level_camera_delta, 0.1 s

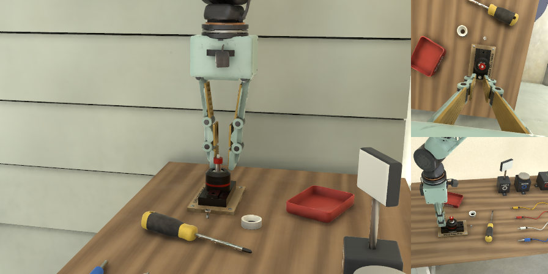R 36 306 1033, 0 100 -1, -97 0 23, 24. Camera 1234, 0 25 97, 100 0 0

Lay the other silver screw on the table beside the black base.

R500518500501500499500
